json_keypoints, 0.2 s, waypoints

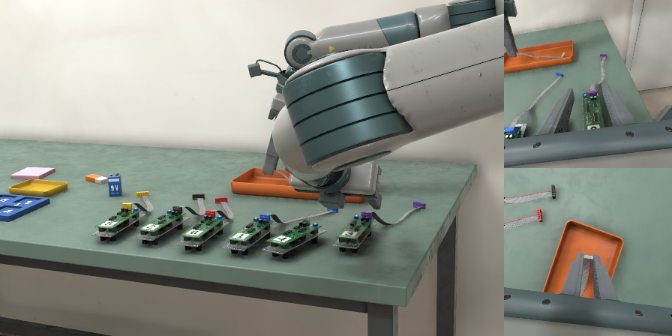R 886 -145 49, 30 6 -95, 35 -94 5, 17. L 581 68 72, 15 -85 -50, -99 -17 -1, 54. Camera 43 1191 446, 54 -81 -24, -84 -54 -4
{"right": {"points": [850.0, -152.1, 163.6, 879.8, -127.6, 48.5, 892.6, -162.1, 50.4]}, "left": {"points": [563.6, 169.8, 132.6, 544.6, 61.4, 72.1, 617.8, 73.7, 72.6]}}

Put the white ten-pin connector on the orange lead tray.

{"right": {"points": [852.0, -150.2, 138.2, 890.9, -133.0, 25.5, 897.9, -151.7, 26.9]}, "left": {"points": [563.5, 167.3, 126.8, 543.5, 58.9, 66.5, 616.8, 70.6, 66.8]}}
